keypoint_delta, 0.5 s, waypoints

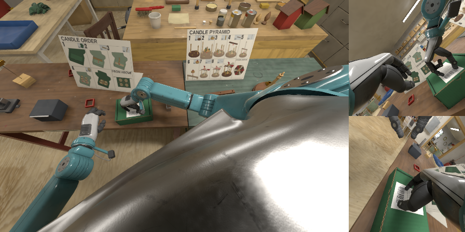R -230 569 327, -3 100 1, -98 -3 17, 22, tips 14 21 124, 15 72 125, 7 43 75. L -316 468 232, -15 76 63, 7 64 -76, 18, tips 15 -31 124, 21 -63 125, 4 -64 125. Base. Camera 648, 0 89 46, 100 0 0

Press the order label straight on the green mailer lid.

R500490502496500501504500499t502501500i500499500m500500500 L499501499499497504500503497t500500500m500500500 B500500500
